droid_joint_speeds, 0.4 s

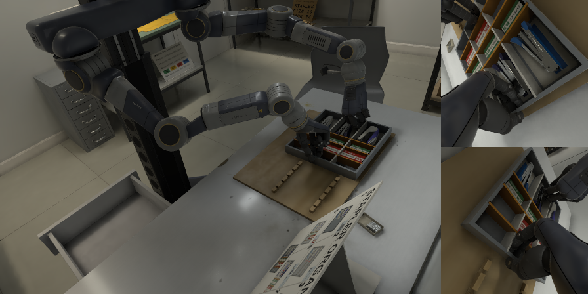R joints -20 59 -34 45 35 -66 -53, 596 142 785, 34 -20 -92, 7 98 -18, 1, tips 15 39 124, 24 55 126, 7 55 125, -10 40 60, -21 40 54. L joints 48 80 -96 50 100 -59 -94, 628 384 782, 31 40 -86, -14 92 37, 3, tips 15 -37 124, 24 -55 125, 7 -56 125, -10 -40 59, -21 -40 54. Torso joints 493. Base. Camera 938 -481 1397, -62 50 -61, 71 69 -16

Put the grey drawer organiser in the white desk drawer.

[0.01, 0.06, 0.01, 0.09, -0.01, -0.14, 0.05, 1.00, 0.000, 0.000, 0.000, 0.000, 0.000, 0.000, 0.000, 0.000, 0.000, 0.000, 0.002, -0.005, -0.002, 0.003, -0.008, 0.03, 0.09, 0.05, 0.09, 0.00, -0.08, 0.07, 1.00, 0.000, 0.000, 0.000, 0.000, 0.000, 0.000, 0.000, 0.000, 0.000, 0.000, -0.002, -0.004, -0.001, -0.002, -0.005, 0.001, 0.000, 0.000, 0.000]
